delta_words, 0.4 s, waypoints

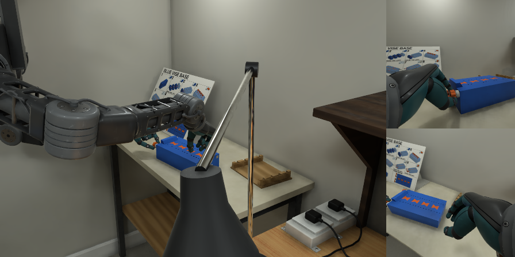R 9 450 1050, -24 93 29, 77 0 64, 20, tips 15 29 124, 24 64 125, 6 64 125, -10 40 66. L -155 541 1297, 74 64 -18, -62 55 -57, 7, tips 15 -31 124, 15 -61 125, 7 -45 63, -11 -42 56. Base. Camera 595, 0 34 94, 100 0 0

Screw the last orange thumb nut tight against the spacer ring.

R right 0 open 1t500500500i500500500m500500500r500500500 L up 1 tipnear 1 open 6t500505500i500495500m500500500r500500500 B500500500
